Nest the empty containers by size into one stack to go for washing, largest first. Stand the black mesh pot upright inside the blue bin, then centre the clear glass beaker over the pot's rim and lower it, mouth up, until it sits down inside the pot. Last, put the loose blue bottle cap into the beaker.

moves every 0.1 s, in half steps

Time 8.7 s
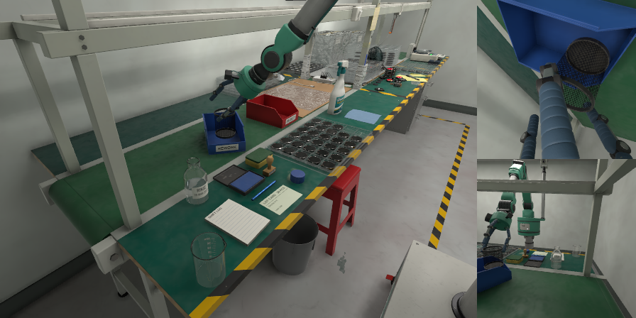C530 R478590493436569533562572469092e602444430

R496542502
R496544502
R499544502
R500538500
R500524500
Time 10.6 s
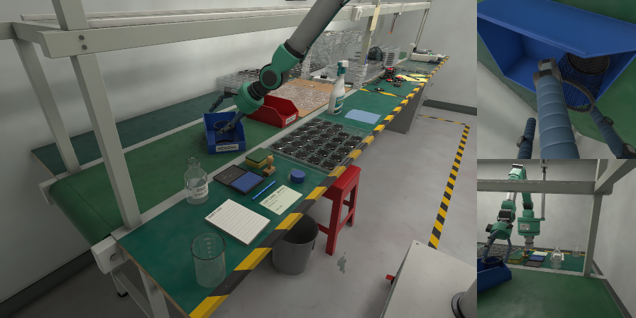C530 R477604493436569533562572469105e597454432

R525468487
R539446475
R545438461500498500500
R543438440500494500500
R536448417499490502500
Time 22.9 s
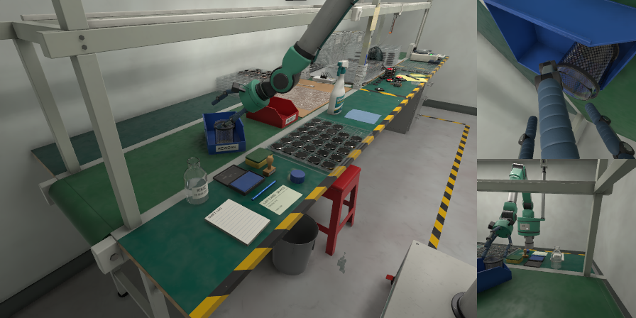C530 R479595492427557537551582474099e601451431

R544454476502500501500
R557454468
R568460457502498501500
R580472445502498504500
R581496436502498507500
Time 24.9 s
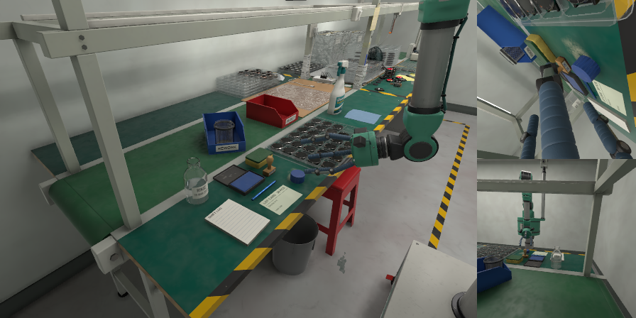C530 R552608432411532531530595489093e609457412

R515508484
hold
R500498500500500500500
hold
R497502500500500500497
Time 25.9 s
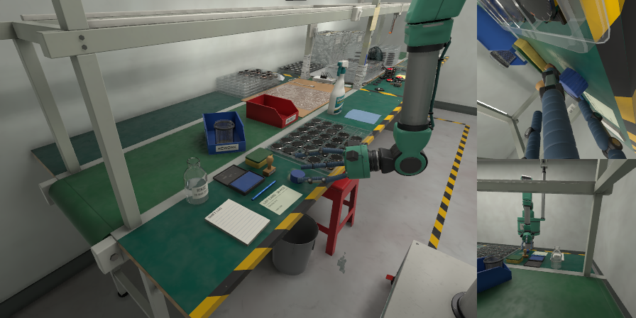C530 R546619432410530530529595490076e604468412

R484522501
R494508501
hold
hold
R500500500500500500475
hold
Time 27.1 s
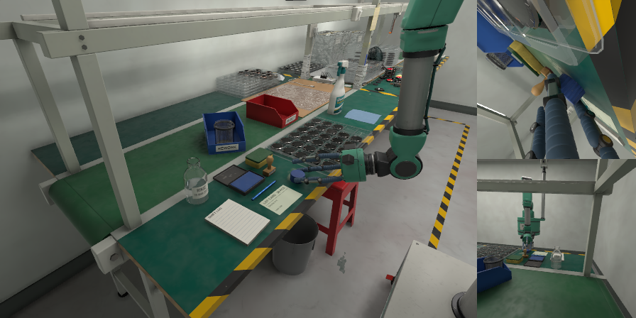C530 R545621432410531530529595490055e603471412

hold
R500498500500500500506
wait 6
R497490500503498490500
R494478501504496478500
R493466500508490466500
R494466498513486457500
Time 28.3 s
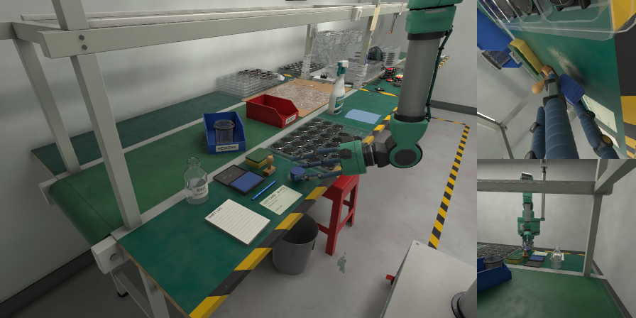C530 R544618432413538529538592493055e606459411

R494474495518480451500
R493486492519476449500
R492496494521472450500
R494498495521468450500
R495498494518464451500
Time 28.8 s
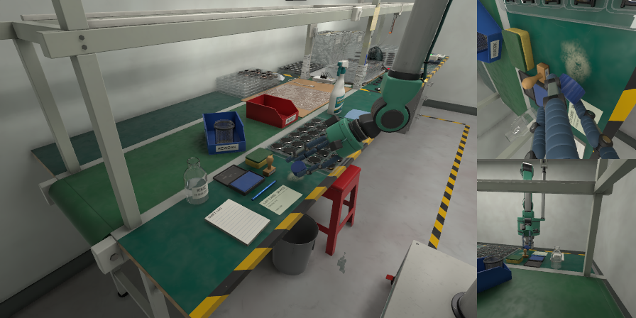C530 R542614431432570522573564523055e612436408

R495498494517464452500
R495500494514462453500
R496502492511460456500
R498502493508458456500
R498502496507458458500
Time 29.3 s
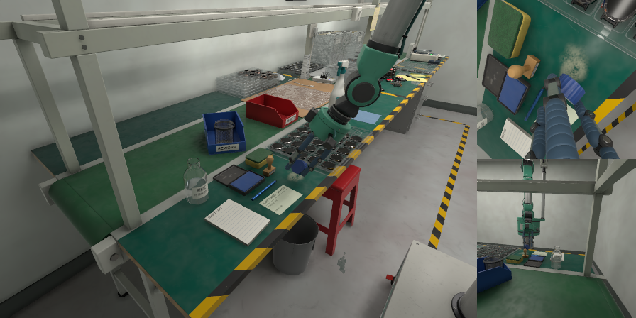C530 R542614429458590513577528557055e612427407

R500502497502464464500
R500504497501472473500
R498504496500474477500
R499506494501472476500
R501508496503466470500
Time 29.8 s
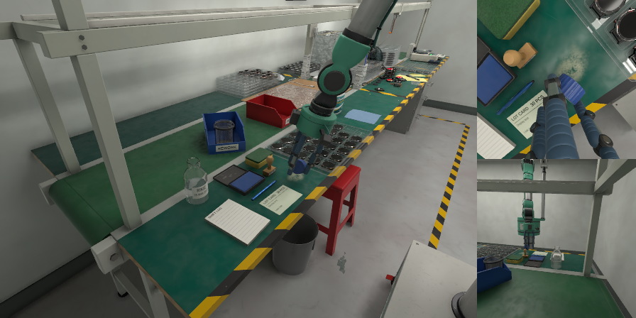C530 R541615428480598506563508578055e608427407

R504512495511460466500
R504516495518460466500
R505520496525464471500
R502520497524472478500
R501520498518480483500
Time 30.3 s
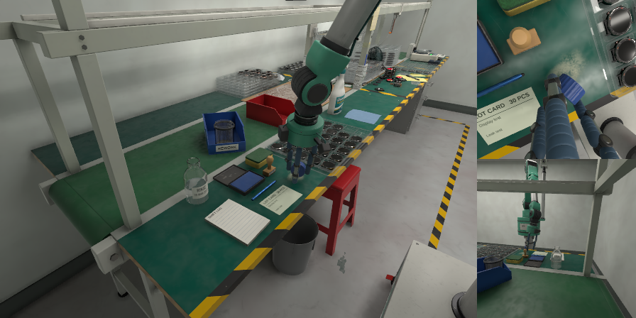C530 R542619427503598519533481592055e600434400

R501522498510488490500
R500518500
R501508498
hold
hold
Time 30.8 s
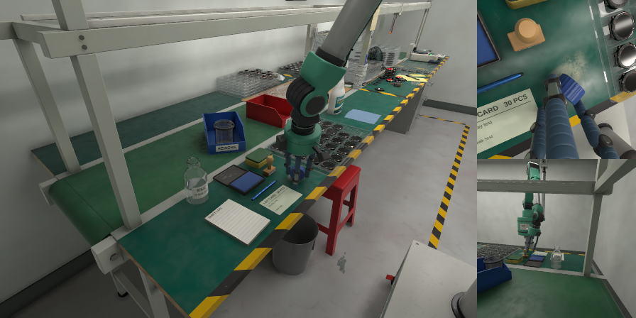C530 R543623427507597523527476593055e597438398

R500500500500500500511
hold
hold
hold
hold
hold
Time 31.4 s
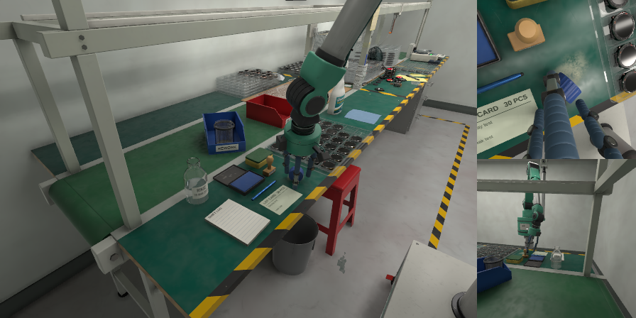C530 R543623427507597524527476593066e597439398

R498482496
R496464495497496500500
R492448504492486504500e531460509
R491448515485478506500
R487458523481474511500
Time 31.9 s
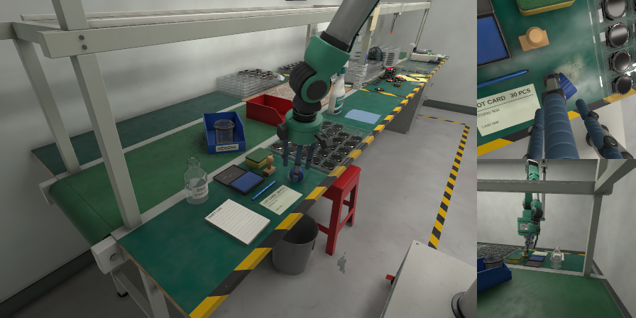C530 R541614427502598519519481596066e602431400

R489472527480472513500
R491482528482472517500
R495484526492472527500
R502488517505472536496
R511496506516476545500e532478504
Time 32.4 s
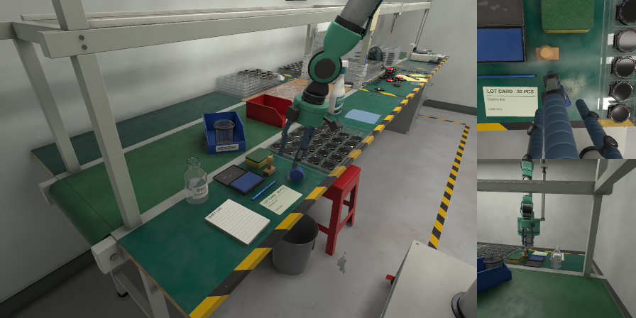C530 R539609434479598508496492600066e611423409

R516500499522482547495e522492497
R518502493522486544500
R518502493519488537500
R512500494515492529500
R509502495511494521500
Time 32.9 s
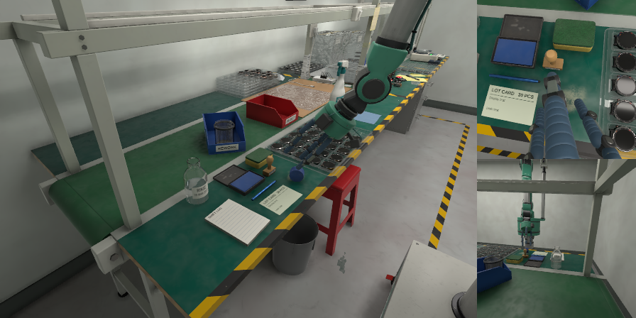C530 R543609433446582518490472596061e614425409

R505502496
hold
hold
hold
R496510499500500500497
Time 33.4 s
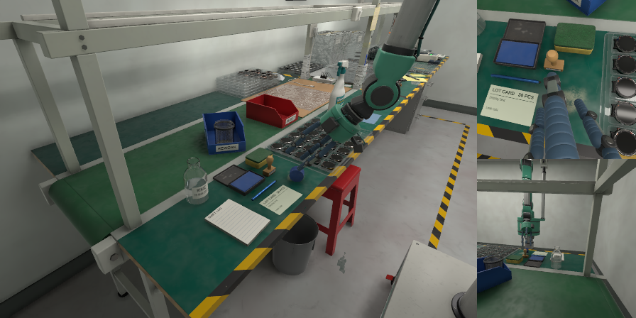C530 R544609433442579520490469595061e614426409

R493522500500500500490
R493530500
R494530501500500500489
R496520499
R497512500
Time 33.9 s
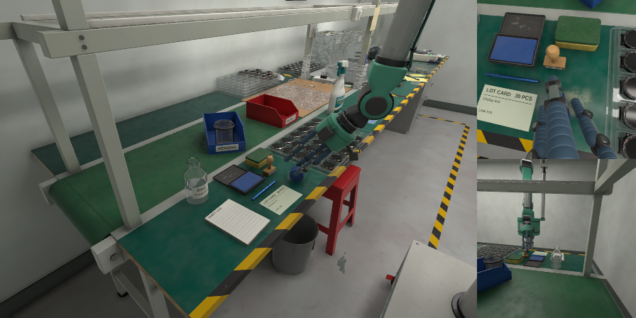C530 R542616433442579520490469595049e609432410

R500504500
hold
hold
R500498500500500500479
hold
hold
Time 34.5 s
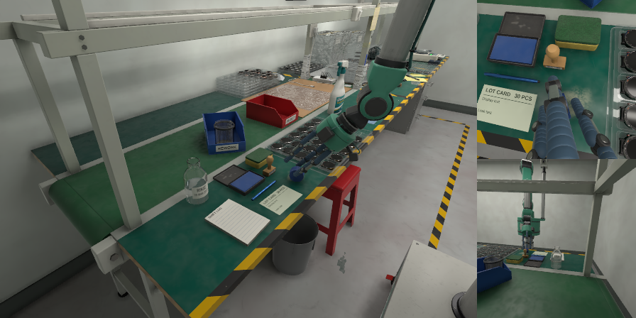C530 R542616433442579520490469595048e609433410

hold
hold
hold
hold
R500500500500500500494
hold
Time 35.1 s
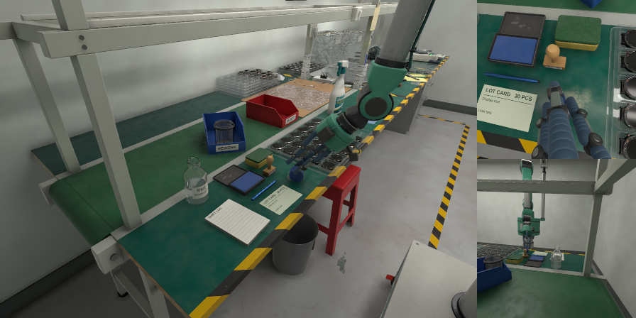C530 R542616433442579520490469595031e609433410

hold
R499482502
R496462505
R489440517500502503500
R478432531502504504500
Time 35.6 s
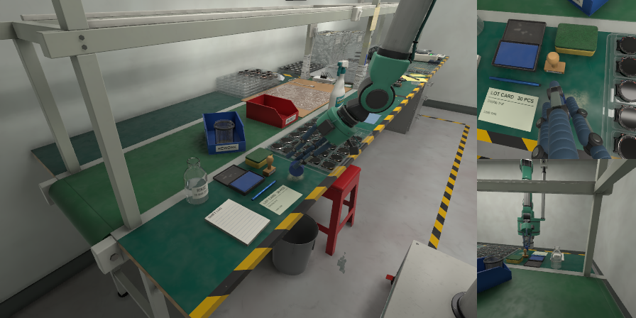C530 R541609434441578520491469595031e613427410

R464434550502506507500
R454444563504506508500
R441454573504508508500
R435460571504508508500
R429466569504506508500
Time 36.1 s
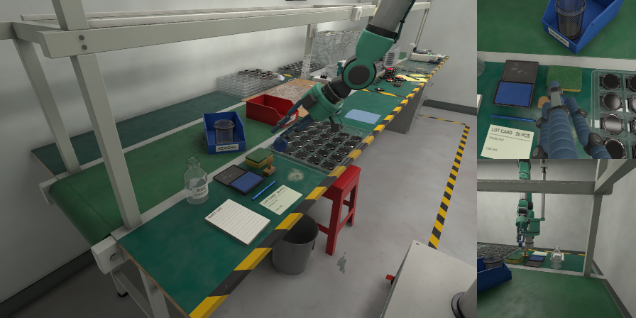C530 R528595450438574525498467594031e617422414

R426468570504504508500
R423470567504504508500
R421474563502504507500
R420474565504504505500
R421476563504504505500
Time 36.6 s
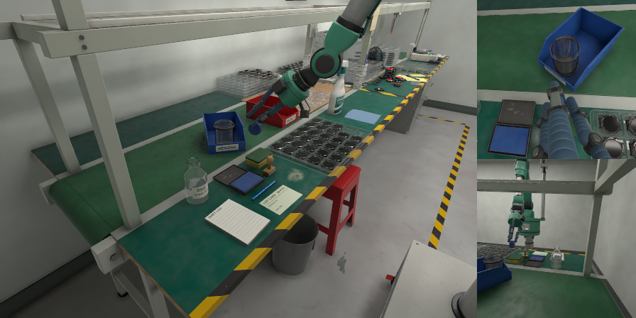C530 R507588468435570529504464593031e614426420

R419482564504504505500
R420488565502504504500
R423492567502504504500
R429496564
R439502557500502503500
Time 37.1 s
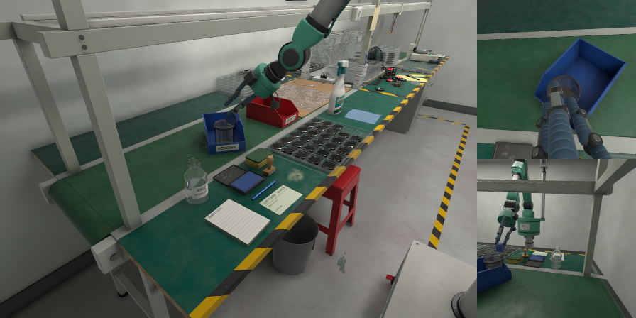C530 R487585485434567532508463593031e606435426

R449504547
R466502532502502501500
R478502519
R492500507
R499500502
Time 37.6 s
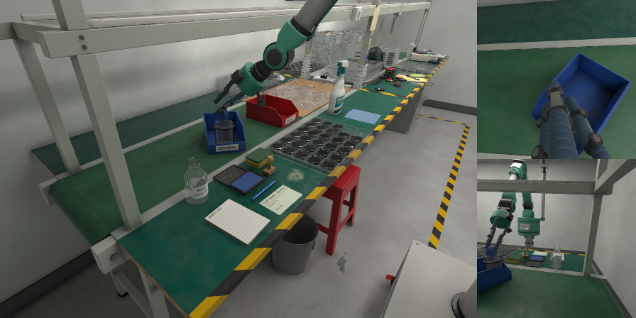C530 R478586493434567533509463592031e603441429

hold
hold
R500518500498500499500
R500536500498500496500
R500550500498500496500
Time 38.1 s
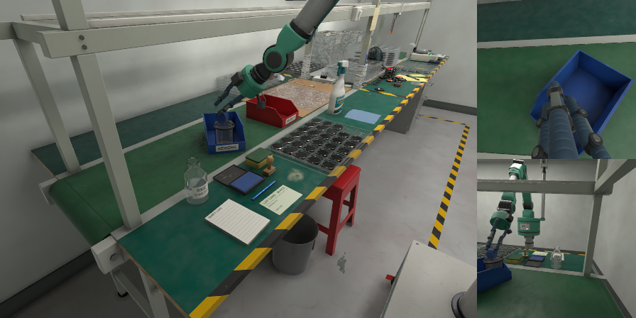C530 R478590492434568533509463593031e601443430

R498546499
R500542500498500499500
R500542500498500496500
R500532500
R500524500500500497500
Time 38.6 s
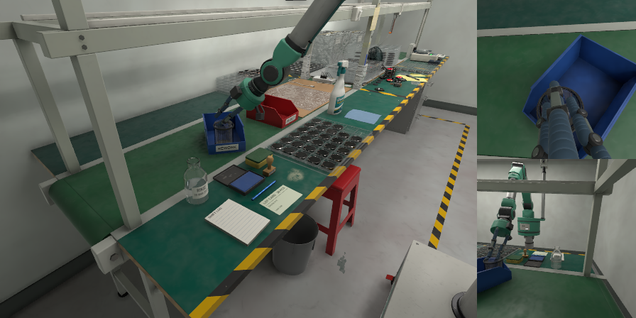C530 R478601492436570532508464593031e598451432

R500512500
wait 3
R500500500500500500510
R500500500500500500504
hold
hold
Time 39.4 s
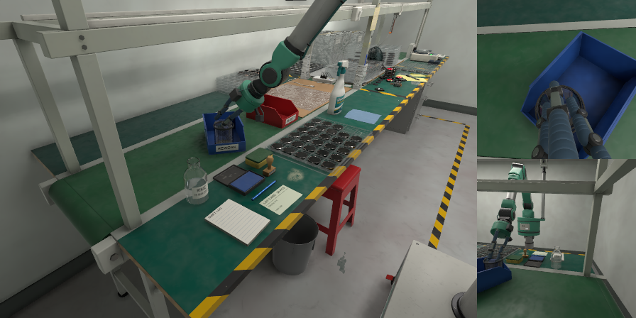C530 R478603493437571532507464593031e597452432

hold
hold
hold
hold
R501498498
R504486498
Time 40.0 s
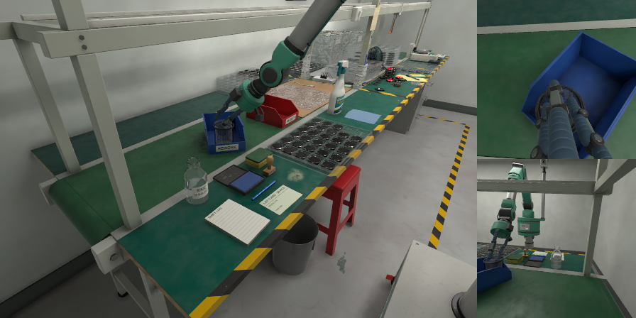C530 R478602492437571532507464593035e597452432

R508468496
R519450492
R531440483499500502531
R547438475500500503500
R558438471500500503540
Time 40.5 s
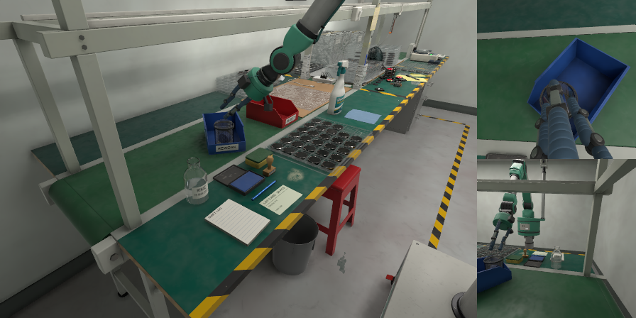C530 R486589488436569532508464593035e604440429

R558446471502500501540
R549454475502500501540
R537466481502500501540
R525476487500500500540
R513490493500500500525
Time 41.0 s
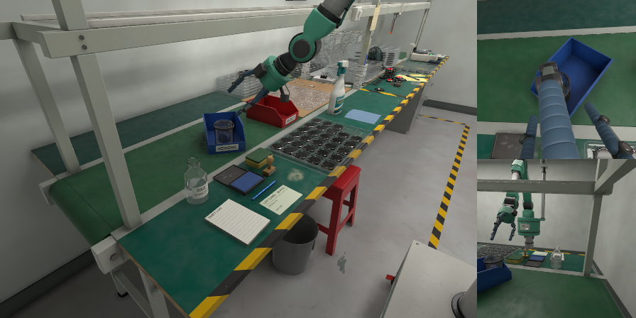C530 R497580483435568533508463593107e613427424

hold
hold
hold
hold
hold
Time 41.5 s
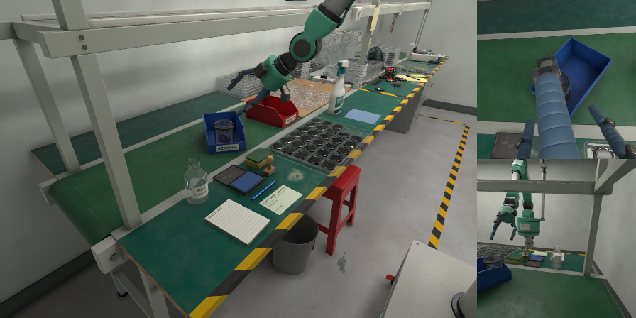C530 R497580483435568533509463593110e613427424

hold
hold
hold
hold
hold
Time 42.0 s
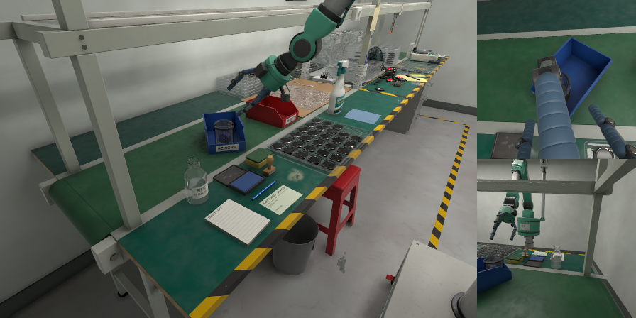C530 R497580483435568533509463593110e613427424

done
